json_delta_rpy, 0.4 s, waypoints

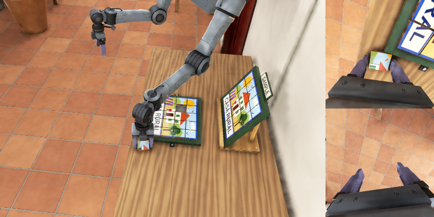R 539 -293 942, 0 0 -100, 0 100 0, 94. L 549 436 859, 1 0 -100, -94 35 -1, 63. Base. Camera 817 1173 1873, -31 -64 -71, -91 41 3

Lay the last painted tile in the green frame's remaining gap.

{"right": {"position": {"x": 0.6, "y": -0.7, "z": -0.1}}, "left": {"position": {"x": 0.2, "y": -0.1, "z": 1.8}, "rotation": {"roll": 0.1, "pitch": 0.4, "yaw": 0.0}, "grip": 0.47}, "base": {"forward": 0.1, "left": -0.2, "turn_left": 0.0}}
